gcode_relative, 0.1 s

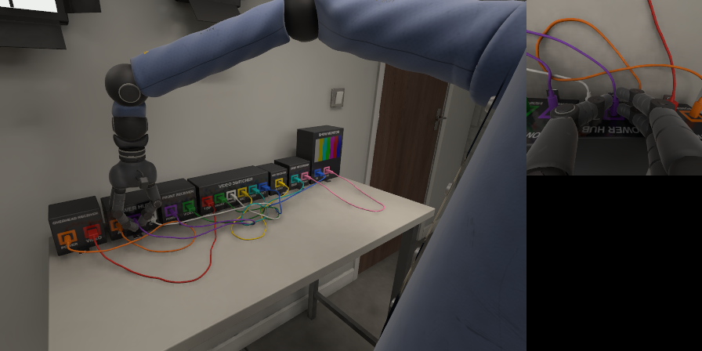R 838 126 56, 10 6 -99, -1 100 6, 4, tips 0 -13 176, 15 11 178, -15 15 178. Base. Camera 82 250 423, 77 -55 -33, -58 -81 0

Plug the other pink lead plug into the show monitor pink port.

G91 G1 X-3.7 Y0.6 Z-1.3 A0.0 B0.0 C0.0 S0.0
